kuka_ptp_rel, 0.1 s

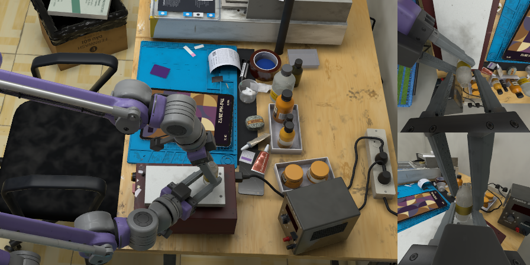R joints -16 36 129 75 33 -85, 620 156 156, 62 75 -24, 77 -64 0, 33. L joints -3 26 94 -6 62 15, 619 156 189, 33 6 -94, -17 98 0, 46. Torso joints 258. Camera 560 -623 1455, 2 57 -82, 100 3 4

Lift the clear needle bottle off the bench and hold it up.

R: GRIP(24.8)
L: GRIP(45.9)
